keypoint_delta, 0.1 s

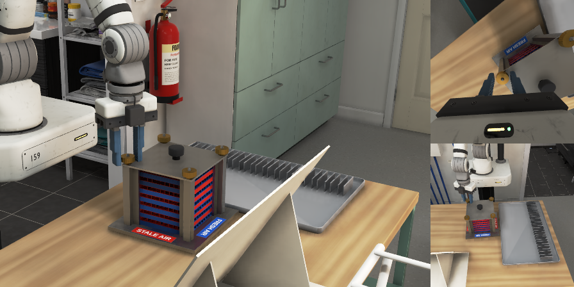R -159 486 1213, 0 100 0, 83 0 56, 35. Base. Camera 643, 1 35 94, 100 -3 0

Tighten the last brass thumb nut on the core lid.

R500500500527500524473500476 B500500500
